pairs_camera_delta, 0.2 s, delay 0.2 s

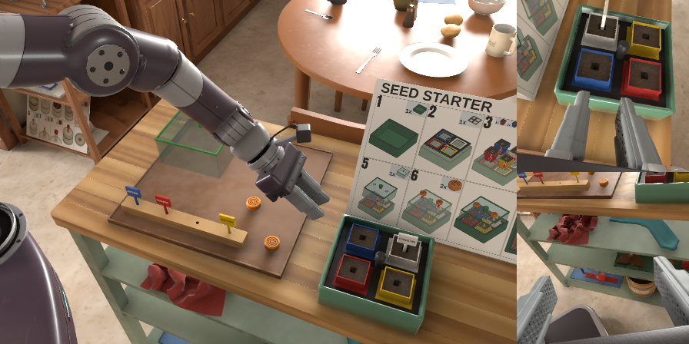R 2 368 460, 1 -26 97, 100 0 -1, 94. L 109 62 821, 70 65 29, -36 67 -65, 27. Base. Camera 1609, -4 -71 -71

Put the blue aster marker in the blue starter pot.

R: position x=+0 y=+0 z=+0 | L: position x=-98 y=-13 z=+26 rotation rx=-0.2 ry=-0.1 rz=+0.5 | base forward=+0 left=+0 turn_left=+0.0
